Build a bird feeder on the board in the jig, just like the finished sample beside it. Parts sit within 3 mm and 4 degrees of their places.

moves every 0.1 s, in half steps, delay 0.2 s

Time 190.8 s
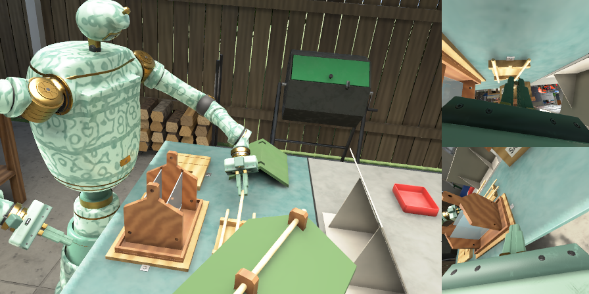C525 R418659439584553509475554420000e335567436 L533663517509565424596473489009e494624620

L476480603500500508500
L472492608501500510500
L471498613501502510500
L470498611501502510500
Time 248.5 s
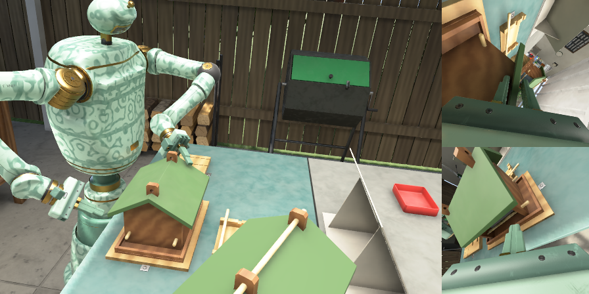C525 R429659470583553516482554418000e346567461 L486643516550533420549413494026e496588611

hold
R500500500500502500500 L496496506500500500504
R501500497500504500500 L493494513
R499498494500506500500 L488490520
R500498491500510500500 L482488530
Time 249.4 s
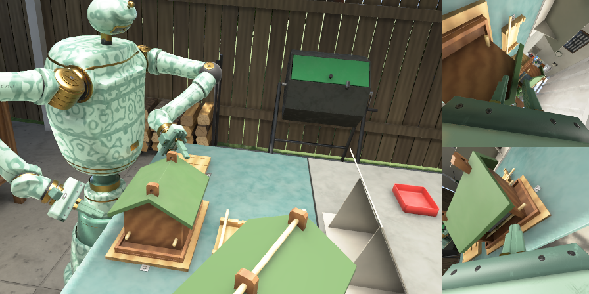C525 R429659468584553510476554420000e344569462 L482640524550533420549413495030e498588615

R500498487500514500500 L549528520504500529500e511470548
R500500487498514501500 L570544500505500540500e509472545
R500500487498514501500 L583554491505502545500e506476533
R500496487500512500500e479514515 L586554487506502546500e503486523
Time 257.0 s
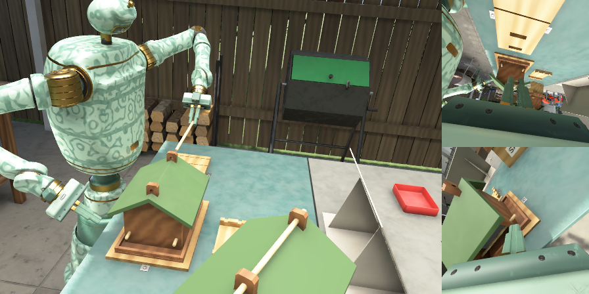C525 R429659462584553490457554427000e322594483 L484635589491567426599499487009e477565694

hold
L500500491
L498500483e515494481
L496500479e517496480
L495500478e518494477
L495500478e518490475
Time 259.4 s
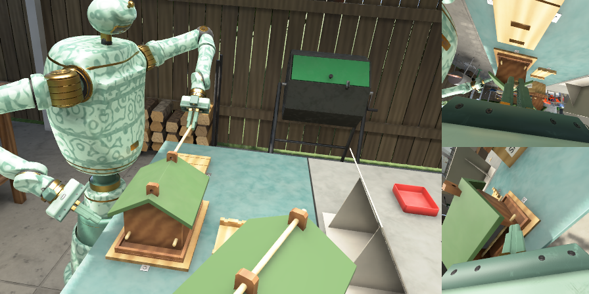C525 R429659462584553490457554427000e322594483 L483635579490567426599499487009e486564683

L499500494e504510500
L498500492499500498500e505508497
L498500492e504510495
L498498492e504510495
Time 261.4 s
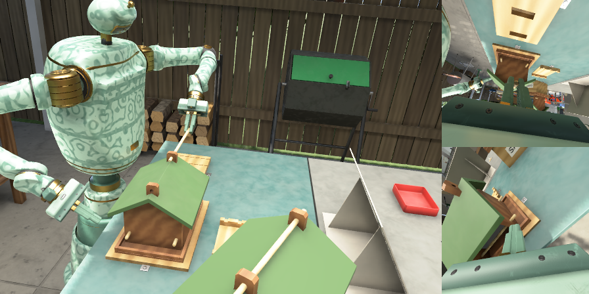C525 R429659462584553490457554427000e322594483 L482635570491567426599499487009e490586681

L496498475499498498500e506544477
L496498471e507542470
L495498464e509546464
L493500461e509542457
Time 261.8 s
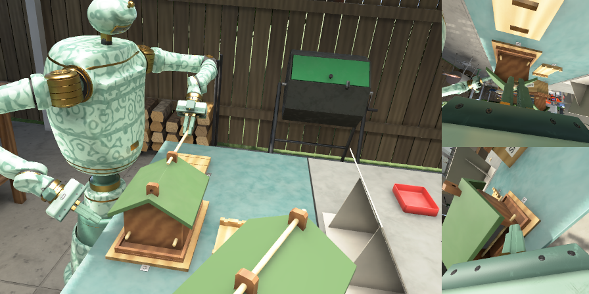C525 R429659462584553490457554427000e322594483 L481635564491567426599499487009e492596677

L493500461e508538455
L495498464e507530461
L495500473e504520469
L496500484e502512481
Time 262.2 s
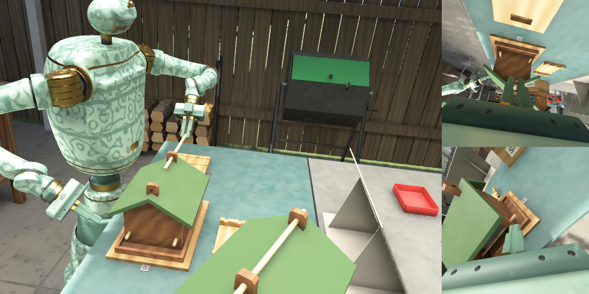C525 R429659462584553490457554427000e322594483 L480635556492567426599499487009e494605668

hold
hold
hold
hold
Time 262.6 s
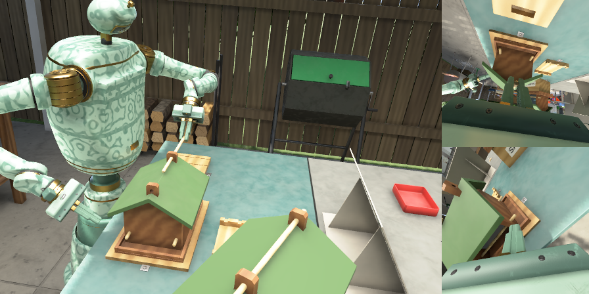C525 R429659462584553490457554427000e322594483 L479635552492567426599498488009e494608664

hold
L498498492
L497498481e503512476
L496500466e504522460
L493500452e504524446
L491498448e504520442
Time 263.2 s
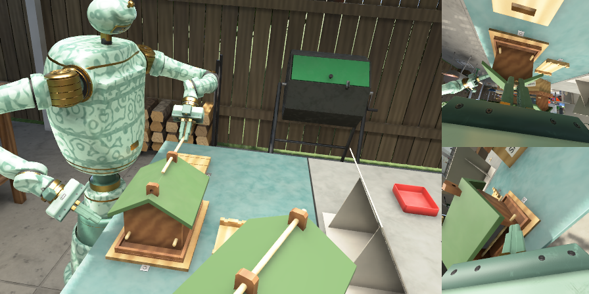C525 R429659462584553490457554427000e322594483 L479635550492567426599498487009e495609661

L492498450500500500500e502516443
L492498454e500512448
L493498461e499508455
L496500471502500499500e500504464
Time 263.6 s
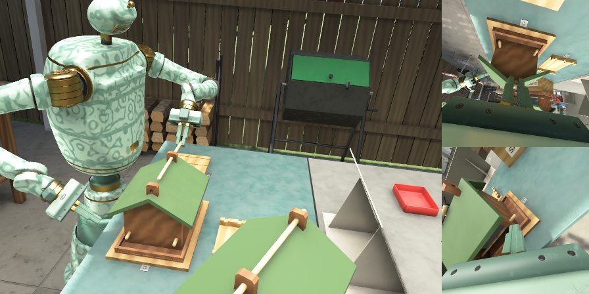C525 R429659462584553490457554427000e322594483 L477635539491567426599499487009e496613649

L496500479e500502473
L498500488502500499500e498504483
L499500494e496508488
Le498506492
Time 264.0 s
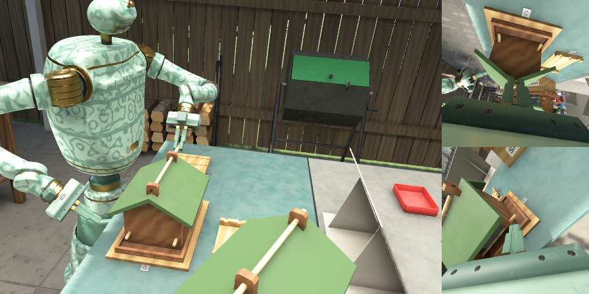C525 R429659462584553490457554427000e322594483 L476635532491568427599499487009e496614641

hold
L500500500
hold
hold
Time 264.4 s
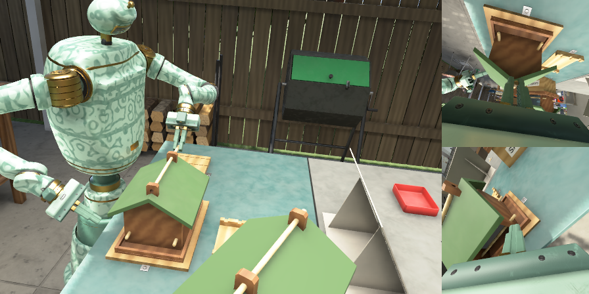C525 R429659462584553490457554427000e322594483 L476635531491568427599498487009e495616640

L499500498
L499500494e495508491
L499500494e492514488
L499502494e493514490
L499502494e495510491
L499500494e497504490
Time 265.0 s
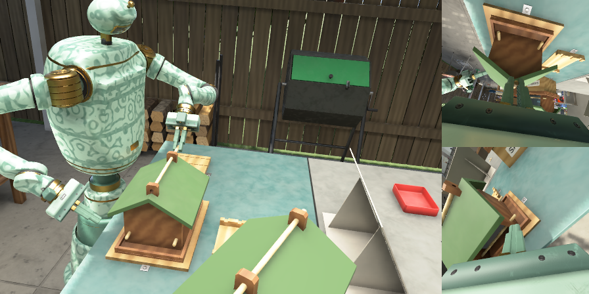C525 R429659462584553490457554427000e322594483 L476635530491568427599499487009e494617638

L499500494
L499500494
L499500494
L498500492
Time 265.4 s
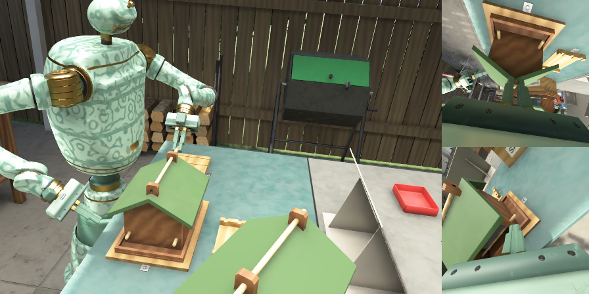C525 R429659462584553490457554427000e322594483 L476635529491568427599498487009e494619637

L497500490
L498500488
L498500488
L499500489
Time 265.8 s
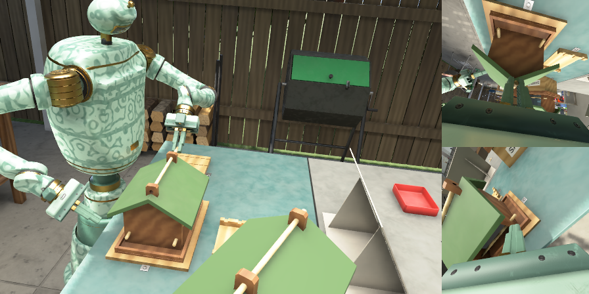C525 R429659462584553490457554427000e322594483 L475635527491568427599499487009e494619635

L498500492
hold
hold
hold
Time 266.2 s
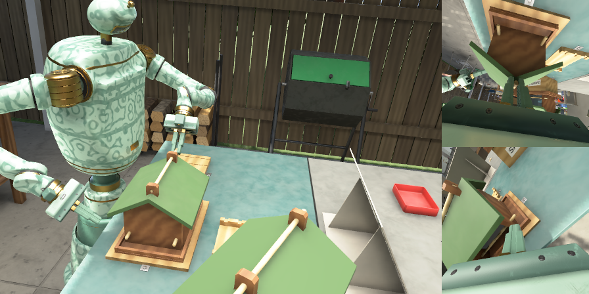C525 R429659462584553490457554427000e322594483 L475635525491568427599499487009e493619633

L501500502500500500514
hold
hold
hold
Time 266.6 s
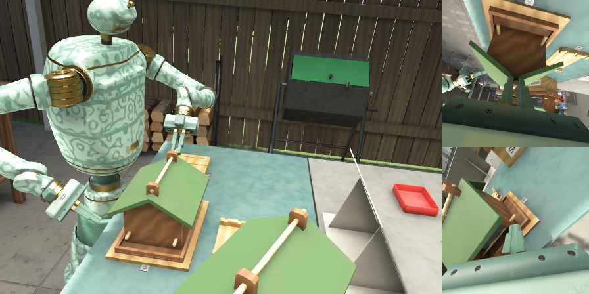C525 R429659462584553490457554427000e322594483 L475635525491568427599499487023e493619633

L499498503
L501498511
L502500521
L504502529
L505500531
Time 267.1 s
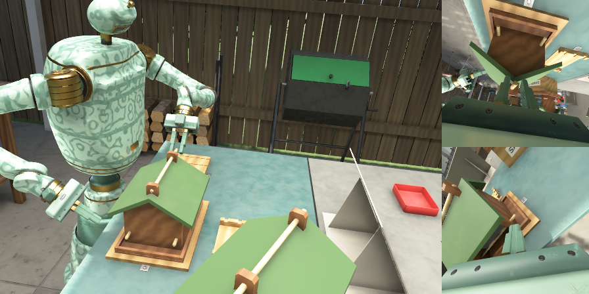C525 R429659462584553490457554427000e322594483 L475635526491568427599498487023e494619634

L502500526
L500500518
hold
L501500502
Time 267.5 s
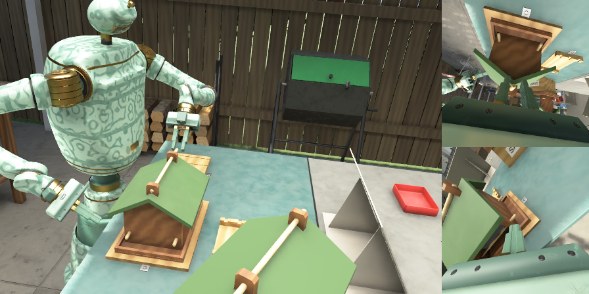C525 R429659462584553490457554427000e322594483 L476635532491568427599498487023e493619640

hold
hold
L500500500500500500478
hold
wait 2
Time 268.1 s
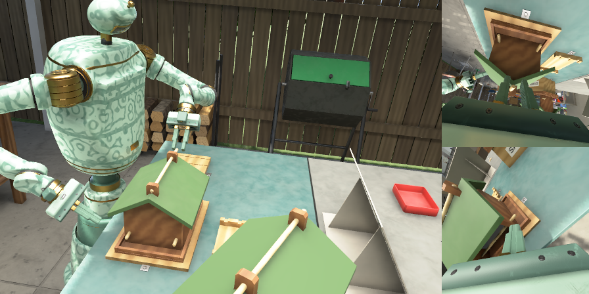C525 R429659462584553490457554427000e322594483 L476635533491568427599499487018e493620641

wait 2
L499498498
L497498495
L498498492
L498498492
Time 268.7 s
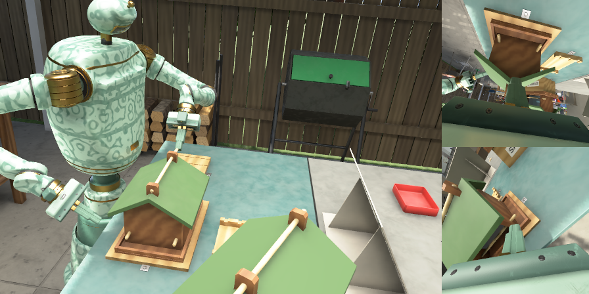C525 R429659462584553490457554427000e322594483 L476635533491568427599499487000e493620641

L497498490
L497500490
L499500489
L499500489
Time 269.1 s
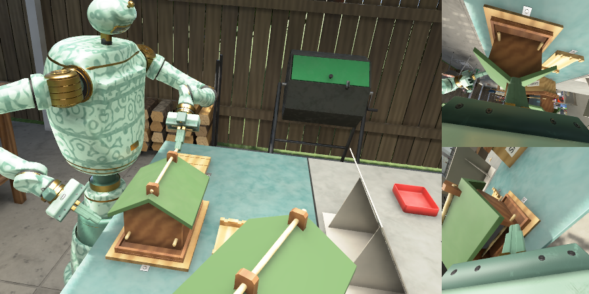C525 R429659462584553490457554427000e322594483 L476635531491568427599499487000e493619639

L497498490
L497498490
L499500489
L499500489
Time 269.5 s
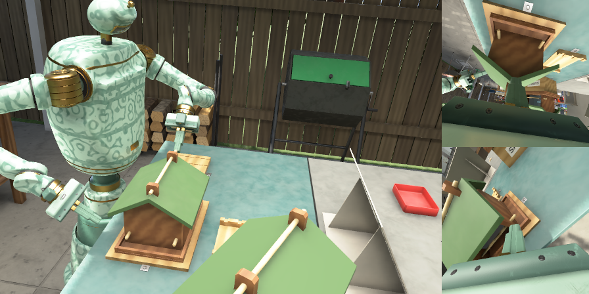C525 R429659462584553490457554427000e322594483 L475635528491568427599499487000e493620636

L498498492
L498498492
L499500494
hold
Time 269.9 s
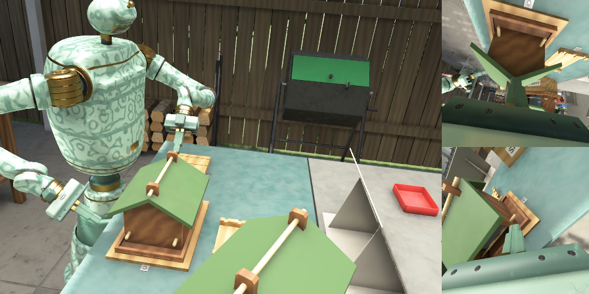C525 R429659462584553490457554427000e322594483 L475635526491568427599499487000e493619634

hold
hold
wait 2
R493498495500500500540 L500498504500500500540
R486498487500500500540 L501498511500500500540
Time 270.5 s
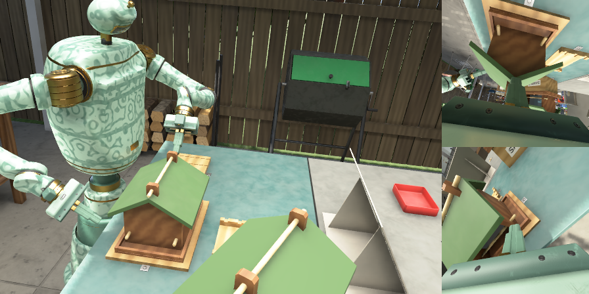C525 R429659462584553490457554427000e322594483 L475635525491568427599499487000e493620633

R478500475500500500540 L503498523500500500540e506494524
R473502469500500500540 L506498533500500500540
R470500468500500500534 L508494550e497508547
R466498466 L506486569e491514561
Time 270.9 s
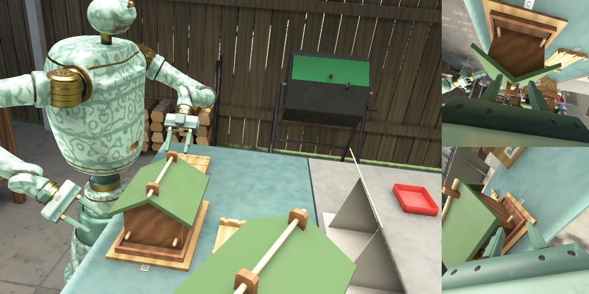C525 R426659459584553490457554427046e328580474 L475635528491568427599498487053e494619636

R471498474 L507482575
R483500484 L509482570
R493500490 L508484554
L505490536
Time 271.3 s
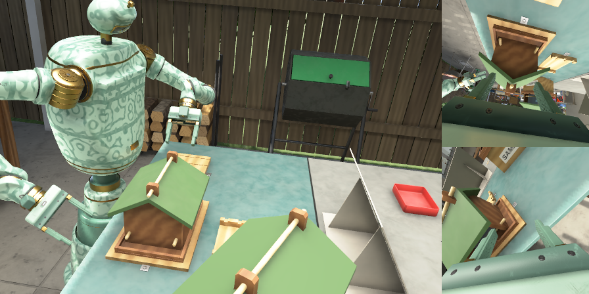C525 R420659452584553490457554428080e334570469 L477632541492568427599498487081e493620649

L502494517
hold
hold
hold
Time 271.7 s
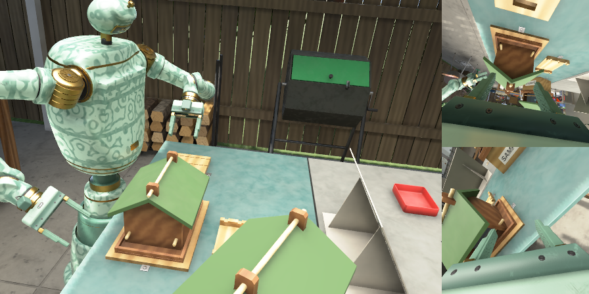C525 R419659451584553490457554428080e335569469 L478630550491568427599499487081e492619657

L503510496500500500460
L509524491500500500460
L517544480500500500460
L524566472500500500460
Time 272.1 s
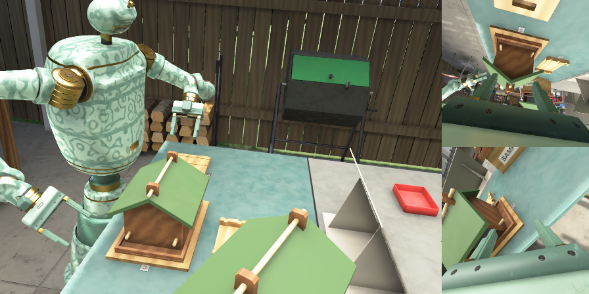C525 R419659451584553490457554428080e335569469 L479632549491568427599499487057e492619657

L530580467
L534588465498498501500
L534592462e481534476
L534592462
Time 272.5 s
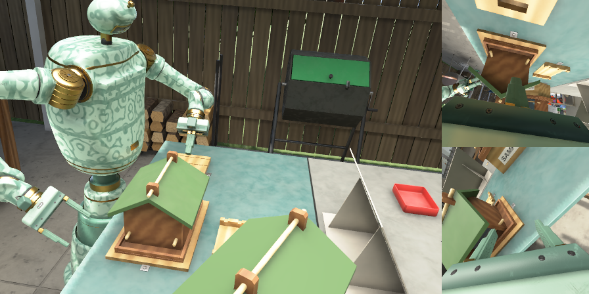C525 R419659451584553490457554428080e335569469 L485647543491568427599499487000e489626654

L530584462
L525572465498498501500
L514552466
L506534468
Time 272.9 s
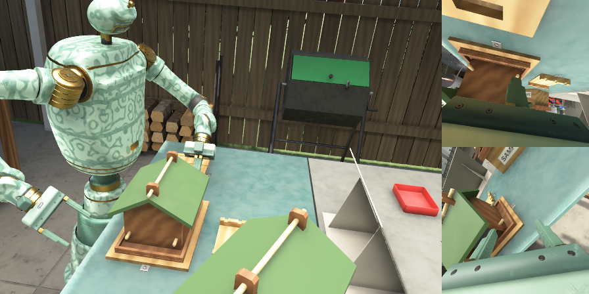C525 R419659451584553490457554428080e335569469 L492666534491567427599500487000e484633647

L501522470
R498500501 L499512476
L498506483
L497502490
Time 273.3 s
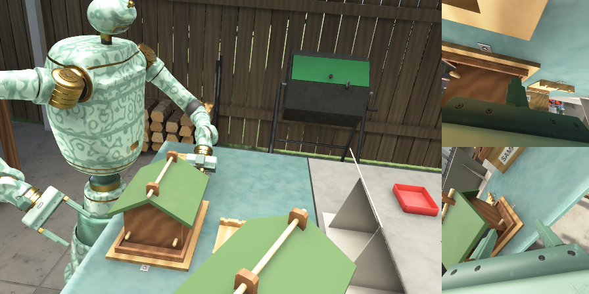C525 R419659451584553490457554428080e335569469 L493673528491567426599500487000e482636639

L498500496
hold
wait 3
L499500498
L499500494
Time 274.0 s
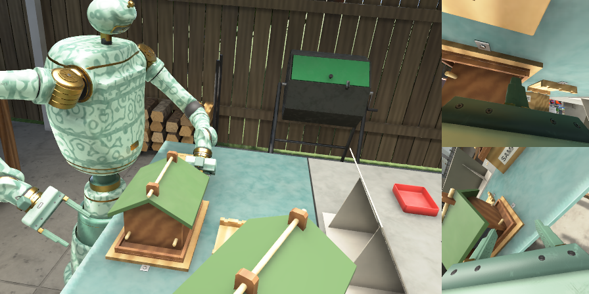C525 R419659451584553490457554428080e335569469 L493674526491567426599500488000e481637637

L498500492
L498498492
L499498494
L500498496
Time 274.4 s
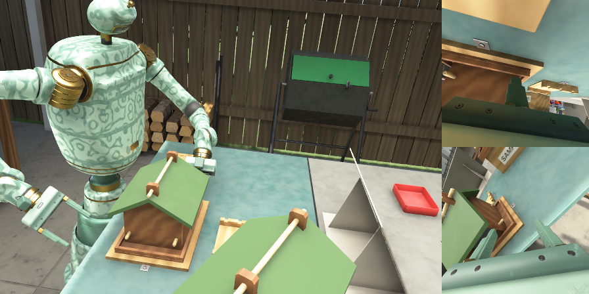C525 R419659451584553490457554428080e335569469 L492674524491567426599500488000e481637636

hold
L499500498
hold
hold
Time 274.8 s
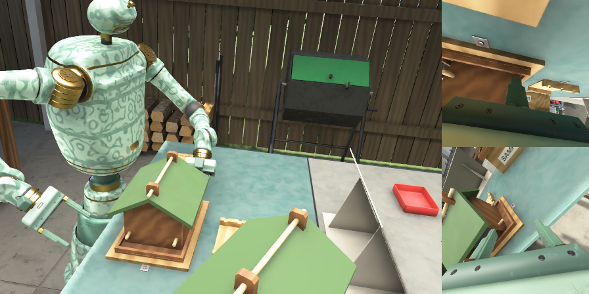C525 R419659451584553490457554428080e335569469 L492674523491567426599500488000e481637635

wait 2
L501496506501500502540
L501494515501500502540
L503486528500500500540
L504478538499500498540
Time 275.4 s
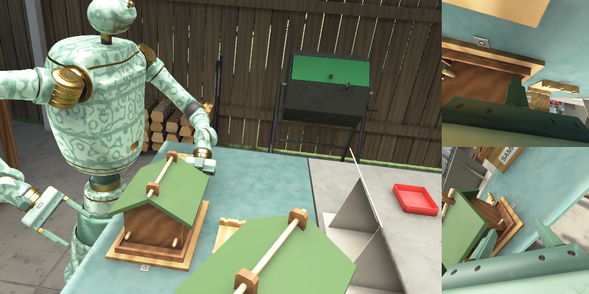C525 R419659451584553490457554428080e335569469 L492674524490567427599501488013e481637635

L507466553500500500540
L508454559e519474558
L509444561500502500500
L508442559
